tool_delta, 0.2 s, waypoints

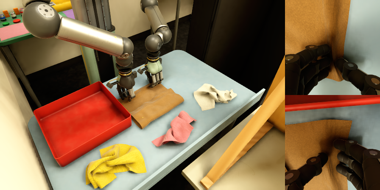R -85 694 689, 0 100 0, -60 0 80, 14, tips 0 -16 146, 23 11 147, 0 15 147, -23 12 146. L 43 695 797, 0 100 -1, -60 1 80, 7, tips 0 14 145, 23 -13 146, 0 -11 147, -23 -12 147. Base. Camera 714, -1 70 71, 100 2 0

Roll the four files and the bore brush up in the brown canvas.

R500501502501501500498t500501499i500492500m500499499r500493500 L500500502501500500493t500493501i500508501m500510500r500508500 B500500500
